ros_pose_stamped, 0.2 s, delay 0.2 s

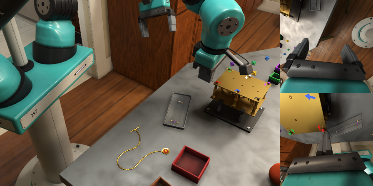R 672 15 116, -6 12 -99, -26 -96 -10, 0. L 469 172 142, 36 -41 -84, -92 -4 -38, 94. Camera 738 -626 564, -30 71 -64, 92 39 1
right_pose: {position: {x: 0.6715, y: 0.0153, z: 0.1161}, orientation: {x: -0.990, y: 0.127, z: 0.037, w: 0.057}}
right_gripper: {position: 0.0000}
left_pose: {position: {x: 0.4691, y: 0.1723, z: 0.1419}, orientation: {x: 0.664, y: -0.692, z: 0.284, w: 0.009}}
left_gripper: {position: 0.0940}

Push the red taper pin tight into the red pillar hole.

right_pose: {position: {x: 0.6814, y: 0.0124, z: 0.1153}, orientation: {x: -0.990, y: 0.127, z: 0.029, w: 0.056}}
left_pose: {position: {x: 0.4691, y: 0.1722, z: 0.1418}, orientation: {x: 0.664, y: -0.692, z: 0.284, w: 0.009}}
